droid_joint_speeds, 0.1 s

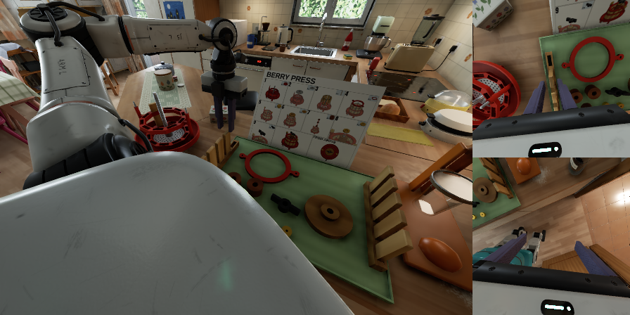R joints -12 130 47 106 137 -102 43, 330 -280 347, 0 0 -100, 0 -100 0, 128. L joints 15 108 -13 106 -73 88 42, 342 502 152, 0 1 -100, 52 -86 -1, 32. Torso joints 398. Base. Head 58 44. Camera 114 70 471, 38 61 -69, 85 -53 0

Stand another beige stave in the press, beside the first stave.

[0.00, 0.00, 0.00, 0.00, 0.00, 0.00, 0.00, 0.00, -0.02, -0.01, -0.04, 0.02, -0.04, -0.04, 0.02, 0.77, 0.000, 0.000, 0.000, 0.00, 0.00, 0.00]
